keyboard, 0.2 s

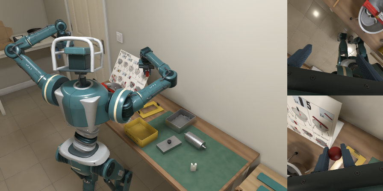R 28 778 1479, 6 92 38, 99 0 -15, 28. L -494 602 1351, -1 100 0, 93 1 -37, 110. Base. Camera 1020, 0 55 83, 100 0 0

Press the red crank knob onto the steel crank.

R> a42 r7 s23 e4 x28
